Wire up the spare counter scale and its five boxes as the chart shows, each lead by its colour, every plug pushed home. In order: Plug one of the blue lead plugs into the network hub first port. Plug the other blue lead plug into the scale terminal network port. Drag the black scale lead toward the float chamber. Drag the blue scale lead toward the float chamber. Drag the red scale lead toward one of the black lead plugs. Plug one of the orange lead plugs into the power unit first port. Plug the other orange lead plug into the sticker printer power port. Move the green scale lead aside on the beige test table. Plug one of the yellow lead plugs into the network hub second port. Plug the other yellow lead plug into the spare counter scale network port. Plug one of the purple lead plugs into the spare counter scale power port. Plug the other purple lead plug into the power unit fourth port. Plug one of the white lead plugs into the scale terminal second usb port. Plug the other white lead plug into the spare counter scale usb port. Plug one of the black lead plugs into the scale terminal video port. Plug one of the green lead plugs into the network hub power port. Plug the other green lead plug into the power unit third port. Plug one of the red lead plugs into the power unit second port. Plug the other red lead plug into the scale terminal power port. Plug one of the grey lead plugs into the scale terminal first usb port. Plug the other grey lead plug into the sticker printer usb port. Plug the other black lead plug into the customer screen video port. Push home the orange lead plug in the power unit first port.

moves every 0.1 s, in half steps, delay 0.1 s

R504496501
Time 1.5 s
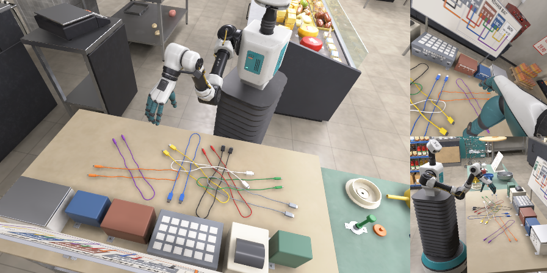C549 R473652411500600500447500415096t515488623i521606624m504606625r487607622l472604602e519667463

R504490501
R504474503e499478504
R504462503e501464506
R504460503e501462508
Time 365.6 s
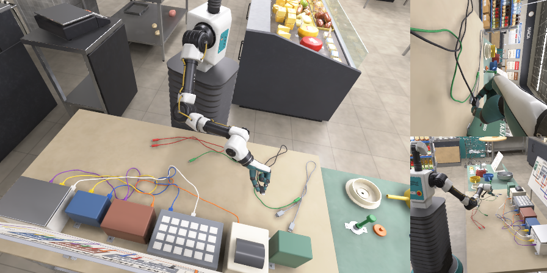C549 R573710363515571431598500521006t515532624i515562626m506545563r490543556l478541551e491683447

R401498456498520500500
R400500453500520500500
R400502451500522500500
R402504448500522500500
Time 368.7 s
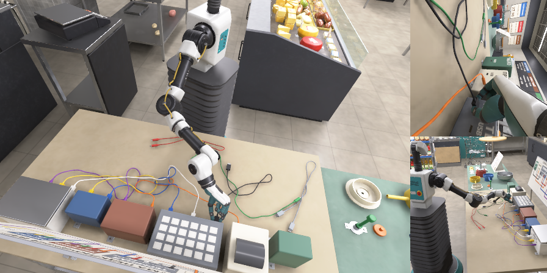C549 R527715332486571431598499480006t515532624i515562626m506545563r490543556l478541551e474669440

R495496495t501521493i504480493
Rt501524491i504477491
Rt501526490i504474489
Rt501528488i504471487
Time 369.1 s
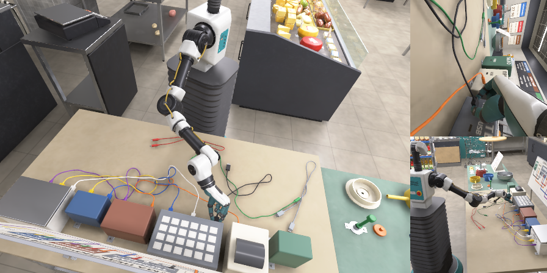C549 R527715332487571431598499480006t516533624i516562626m506545563r490543556l478541551e475669440

Rt502529487i506470486
hold
R498496500
Rt502533485i506466483
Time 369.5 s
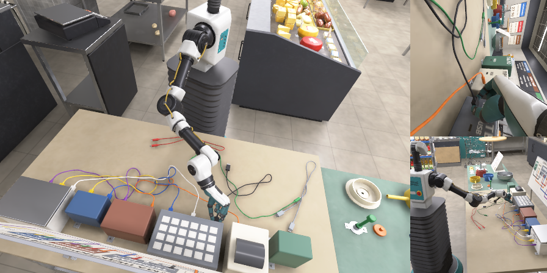C549 R527715332487571431598499480005t516534624i515562626m506545562r490543556l478541551e475669439

R493498495t503536482i508463480
R490500488i508462480
R488498484t503537481
R486498484
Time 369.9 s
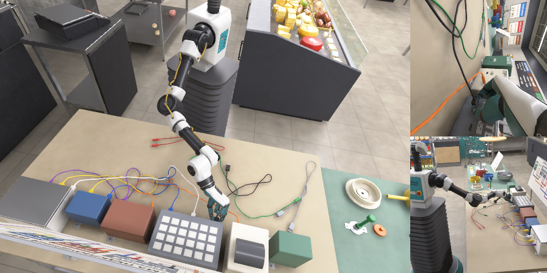C549 R527715331487571431598499481004t517534624i516562626m506545562r490543556l478541551e476669439

R486498484
R486498486
hold
hold
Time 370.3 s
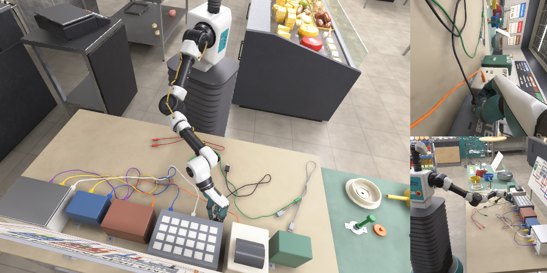C549 R526715330487571431598499481004t517535623i515563626m506545562r490543556l478541551e477668438

hold
R488498486
hold
R488498486
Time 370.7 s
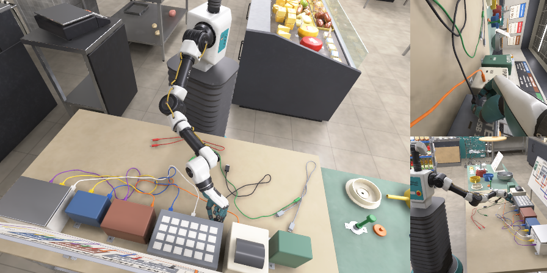C549 R526715329488571431598499481003t518536623i515564626m506545562r490543556l478541551e477668438

hold
Rt502534483i508460479
hold
R489498490
R496498501
R502498512
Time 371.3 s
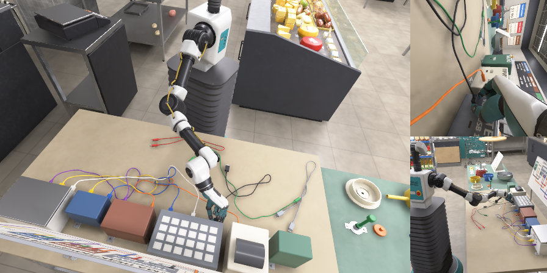C549 R526715329488571431598499481003t519536623i516564626m506545562r490543556l478541551e477668438

R502498512
R501496510
hold
hold
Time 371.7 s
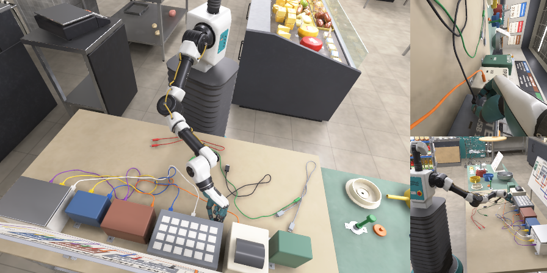C549 R526715330487571431598499480004t517536623i515564626m506545562r490543556l478541551e475668439

R499496506t502519493i504478492
R499494506500500498500t500501500i500500501
R500484516t500498500i500502500
R504472531t500497500i499504500
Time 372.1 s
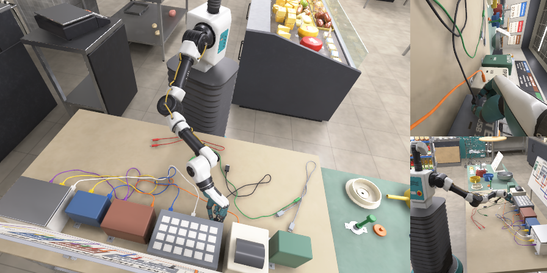C549 R526715330487571431598499480005t517535624i515565626m506545562r490543556l478541551e475668439

R507458549t500490500i500507499m500500502r500499502l500499501
R509454562t499490500i500505499m500497504r500500504l501498505
R509456564i500502499m500499507r500499504l500499504
R510462556500500500500t499497500m500500506r500498506l500499503
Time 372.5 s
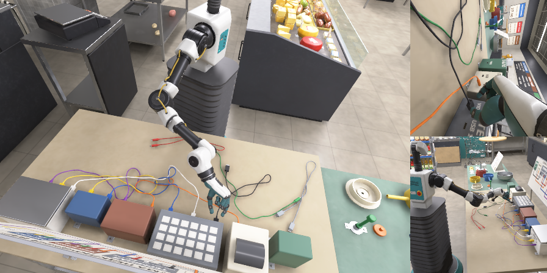C549 R527709338487571431598499480016t516527624i515571626m506544564r490542558l478540552e464661440

R509476538i500499500m500500506r500498505l501499504
Rm500500505r500499504l501499504
Rm500500502
Rm500501502r500500502
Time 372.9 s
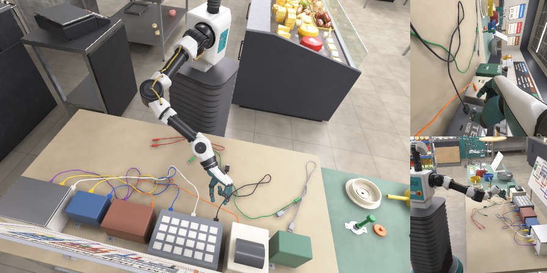C549 R529704346487571430598499480019t515523624i515571625m507543572r490540564l479539558e457650438

Rr500500501l500500501
hold
hold
R497496506
hold
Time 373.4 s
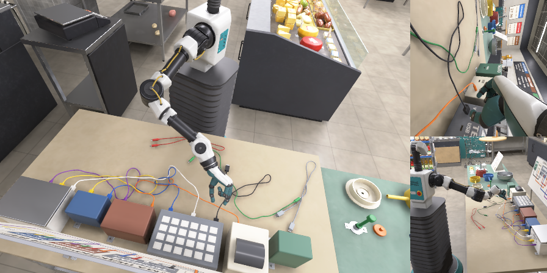C549 R529704346487571431598499480019t515523624i515571625m507544574r490540566l478539559e457649438

R497496504
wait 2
Rt500499500i500501500
Rt500494502i500508502
Rt499482502i499520501
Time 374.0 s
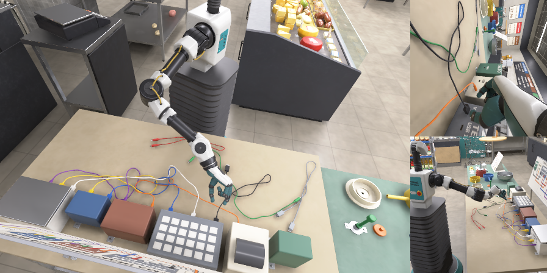C549 R529704346487571431598499480022t515522624i515573626m507544574r490540566l478539559e457649438

Rt500472500i500527499
Rt500472497i501525496
hold
Rt500491498
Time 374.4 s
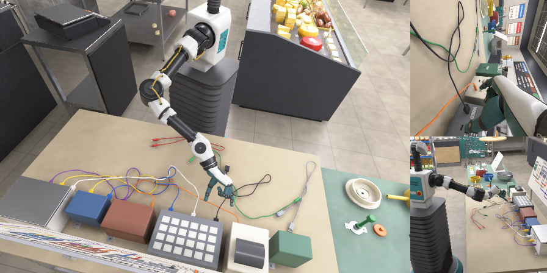C549 R529704346487571431598499480064t515493624i515602625m507544574r490540566l478539559e457649438

Ri500502500
hold
hold
R499496506504506499500t500515501i499488502
